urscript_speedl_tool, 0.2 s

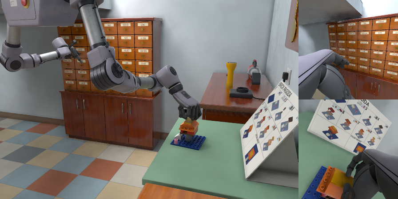R 173 393 991, 1 100 0, 82 -1 -57, 7, tips 15 29 108, 22 58 110, 5 43 74, -11 40 66, -27 38 60. L -492 203 1711, 46 75 48, 40 30 -86, 96, tips 15 12 123, 26 -105 124, 5 -106 125, -16 -106 122, -40 -102 103. Base. Camera 496, 0 29 96, 100 1 0

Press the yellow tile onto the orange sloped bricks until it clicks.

speedl(in_tool([-0.002, 0.002, 0.015, 0.00, 0.00, 0.00]), a=5) # right
rq_move(250) # right
set_thumb([0.000, 0.011, 0.000]) # right
set_index([0.000, 0.000, 0.000]) # right
set_middle([0.000, 0.000, 0.000]) # right
set_ring([0.000, 0.000, 0.000]) # right
set_little([0.000, 0.000, 0.000]) # right
speedl(in_tool([0.000, 0.000, 0.000, 0.00, 0.00, 0.00]), a=5) # left
rq_move(0) # left
set_thumb([0.000, 0.000, 0.000]) # left
set_index([0.000, 0.000, 0.000]) # left
set_middle([0.000, 0.000, 0.000]) # left
set_ring([0.000, 0.000, 0.000]) # left
set_little([0.000, 0.000, 0.000]) # left
set_base([0.000, 0.000, 0.00])
